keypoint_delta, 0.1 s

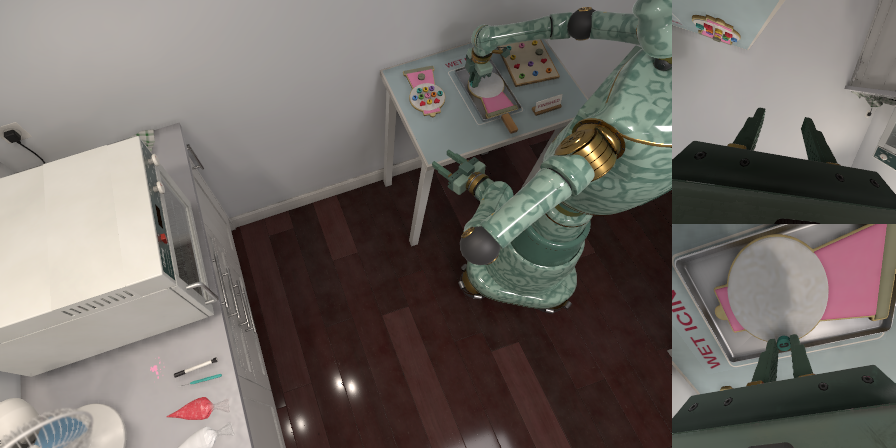R 407 1383 1205, 0 100 0, 30 1 -95, 18. L 239 1257 791, -63 19 76, -77 0 -64, 52. Base. Camera 1428, -7 91 42, 100 8 0

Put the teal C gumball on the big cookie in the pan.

R501501499503501496499500504 L500500500 B500500500
